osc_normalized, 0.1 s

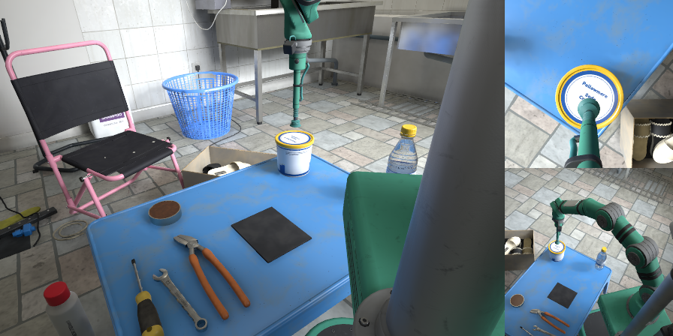R 667 292 549, 0 0 -100, 0 100 0, 40. Camera -199 245 889, 86 18 -49, 18 -98 -4

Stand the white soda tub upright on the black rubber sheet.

[-0.004, 0.006, -0.025, 0.000, 0.000, 0.000, -1.00]
